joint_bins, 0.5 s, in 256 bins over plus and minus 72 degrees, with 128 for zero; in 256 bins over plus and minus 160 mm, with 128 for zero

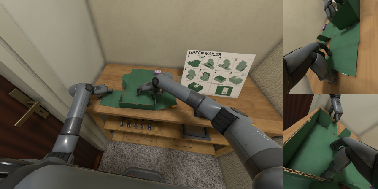R joints 54 24 -59 71 79 -52 -35, 612 51 16, 3 2 -100, 19 98 3, 96, tips 17 -12 121, 29 106 123, 6 107 124, -18 107 121. L joints 6 21 9 97 48 -64 -59, 586 349 8, 32 9 -94, -67 73 -16, 30, tips 16 -14 109, 27 -77 109, 6 -44 74, -13 -40 66. Torso joints 685. Base. Head 8 50. Camera 123 12 616, 64 9 -77, 14 -99 0

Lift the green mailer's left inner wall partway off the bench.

128 128 128 128 128 128 128 229 128 128 128 128 128 128 128 128 129 128 128 128 128 130 130 126 131 127 126 75 129 127 126 128 128 128 128 128 128 128 128 128 128 128 128 128 128 128
